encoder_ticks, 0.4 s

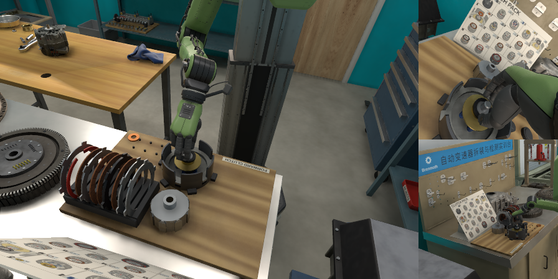R joints -17 20 120 -67 31, 398 -266 100, 4 -1 -100, 95 -32 4, 34, tips 15 22 124, 24 71 125, 6 72 125, -10 40 66. Torso joints 836. Base. Camera 929 -241 617, -75 4 -66, -1 100 7
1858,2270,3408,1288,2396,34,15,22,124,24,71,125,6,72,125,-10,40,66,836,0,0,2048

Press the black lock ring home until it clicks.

1855,2267,3394,1306,2389,33,15,23,124,23,71,125,6,71,125,-10,40,67,836,0,0,2048
